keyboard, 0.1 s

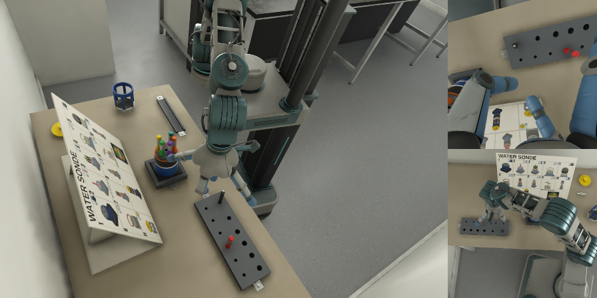R 66 636 414, 0 100 2, -46 1 -89, 25, tips 0 -22 157, 124 0 138, 0 22 157, -124 0 138. Camera 819, 13 76 64, 99 -16 0

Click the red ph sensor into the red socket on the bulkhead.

> d15 f11 s21
